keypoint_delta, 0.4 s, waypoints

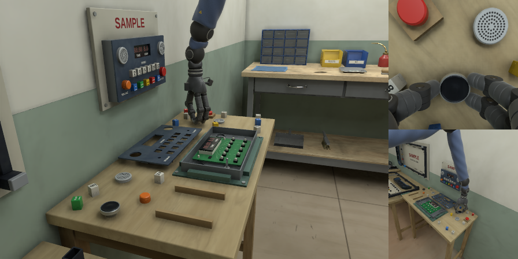R 3 377 1186, 1 100 -1, 51 -2 -86, 34, tips 0 -29 176, 15 28 178, -15 28 177. Base. Camera 404, -1 34 94, 100 2 0

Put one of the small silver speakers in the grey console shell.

R500497500508501486492501512t500513497i500490498m500490498 B500500500
